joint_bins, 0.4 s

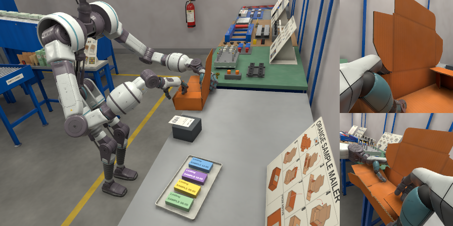R joints 39 29 -31 119 47 -62 13, 597 15 894, -1 41 -91, 80 56 24, 69, tips 21 11 153, 30 105 155, 7 95 152. L joints 38 42 -23 87 111 -36 -33, 739 224 833, 14 -74 -65, -87 23 -44, 36, tips 27 -31 153, 30 -90 155, 6 -86 154. Torso joints 491. Base. Camera 1089 -1250 1565, -34 79 -51, 93 34 -10

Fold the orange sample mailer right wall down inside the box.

117 130 134 127 130 167 108 129 128 128 128 128 128 128 127 131 130 128 128 128 128 128 128 128 82 128 128 128 128 128 128 128 128 128 128 128 128 128
